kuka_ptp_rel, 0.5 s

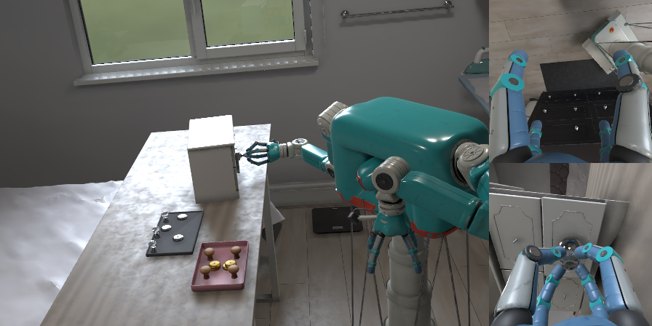R joints -24 21 88 69 115 -63 130, 43 -824 82, 84 -54 0, 35 54 -77, 21, tips 0 -17 122, 16 0 122, 0 18 122, -18 0 122. L joints 67 68 -40 126 -80 108 -17, 375 253 249, 0 2 -100, 0 -100 -2, 126, tips 0 73 123, 73 0 123, 0 -73 123, -73 0 123. Torso joints 490. Base. Camera 1284 1073 1065, -49 -77 -41, -81 58 -11

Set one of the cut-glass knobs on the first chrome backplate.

R: PTP_REL {A1 0.89, A2 1.21, A3 0.11, A4 -1.27, A5 -0.58, A6 -0.78, A7 -5.25}
R: GRIP(22.4)
R: SET_thumb({thumb_x 0.0, thumb_y -7.9, thumb_z 2.2})
R: SET_index({index_x 6.7, index_y 2.0, index_z 1.9})
R: SET_middle({middle_x 0.0, middle_y 8.9, middle_z 3.0})
R: SET_ring({ring_x -10.0, ring_y 2.0, ring_z 3.2})
L: PTP_REL {A1 -0.05, A2 0.06, A3 0.03, A4 0.01, A5 0.00, A6 -0.03, A7 -0.06}
